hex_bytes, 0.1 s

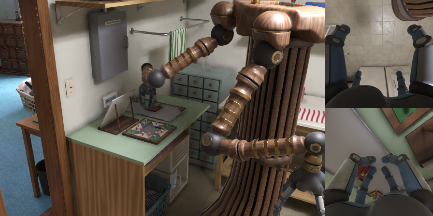R -101 891 2106, 0 100 -1, -91 1 41, 30, tips 0 -25 179, 25 0 179, 0 25 179, -25 0 179. L 539 822 956, 0 100 0, -23 0 97, 195, tips 0 110 179, 110 0 179, 0 -110 179, -110 0 179. Base. Camera 959, 0 39 92, 100 -1 0

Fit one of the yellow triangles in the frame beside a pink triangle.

6EB8FA801801804915D83800800800800800800800800800800800800800800800800800800000800800800800800800800800800800800800800800800
